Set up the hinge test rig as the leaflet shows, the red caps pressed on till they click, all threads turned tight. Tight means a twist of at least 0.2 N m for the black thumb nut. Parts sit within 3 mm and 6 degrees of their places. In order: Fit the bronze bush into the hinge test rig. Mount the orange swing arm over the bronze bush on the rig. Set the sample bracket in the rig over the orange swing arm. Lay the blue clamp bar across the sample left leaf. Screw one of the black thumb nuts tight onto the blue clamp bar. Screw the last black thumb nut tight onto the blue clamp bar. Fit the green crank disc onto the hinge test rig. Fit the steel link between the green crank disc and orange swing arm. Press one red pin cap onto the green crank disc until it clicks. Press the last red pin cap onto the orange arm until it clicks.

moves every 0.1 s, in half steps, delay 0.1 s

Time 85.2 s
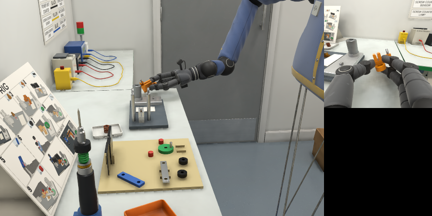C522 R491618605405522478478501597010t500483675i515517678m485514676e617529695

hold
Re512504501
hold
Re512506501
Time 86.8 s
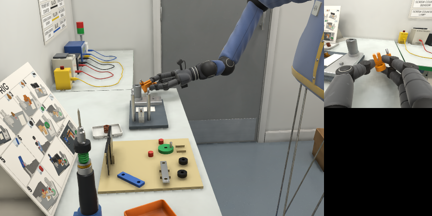C522 R491618605405522478478501597010t500483675i515517677m485514676e625535695

R500494497
Re512504501
hold
Re513508500
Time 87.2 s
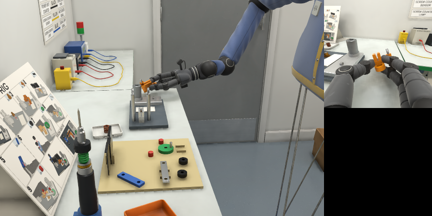C522 R491618605405522478478501597010t500482675i515516677m485514676e626536695

hold
Re514506501
hold
Re513508500
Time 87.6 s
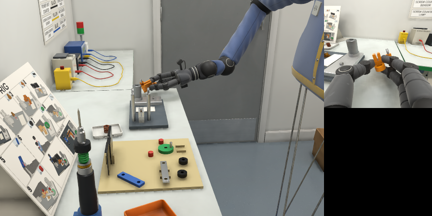C522 R491618605405522478478501597010t500482675i515516677m485514676e629538695

Re516510499
Re516508499
Re513506500
Re516510499
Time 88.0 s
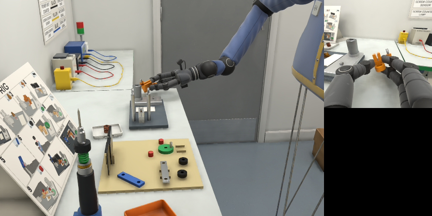C522 R491618605405522478478501597010t500482675i515516677m485514676e631540695

Re516510499
Re518510499
Re518510499
Re517512498
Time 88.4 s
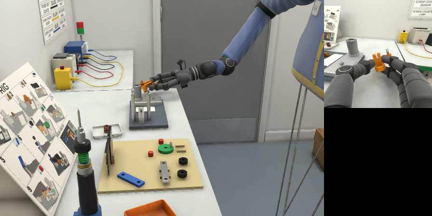C522 R491618605405522478478501597010t500482675i515516677m485514676e635543694

Re517512498
Re518514496
R501494498e521514496
Re521514496
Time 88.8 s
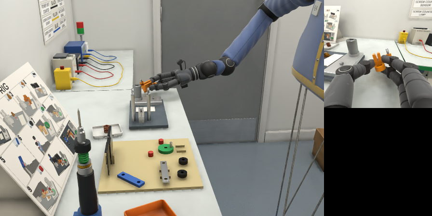C522 R491618605405522478478501597010t500482675i515516677m485514676e638546693

Re521516496
Re522518494
Re525520494
Re526522492
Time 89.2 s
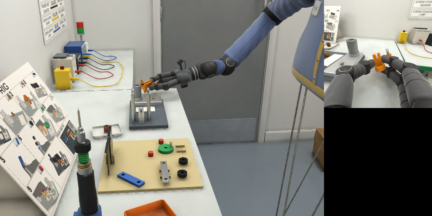C522 R491618605405522478478501597010t500482675i515516677m485514676e645552692

Rt500511496m500499500e527524490
Re528524489
Re530528487
Re530528487
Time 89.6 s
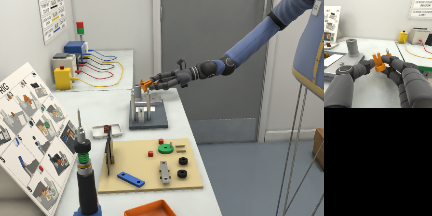C522 R491618605405522478478501597010t500483675i515516677m485514677e649556690

Re531528485
R501496498e532530484
Re532534481
Re533536479
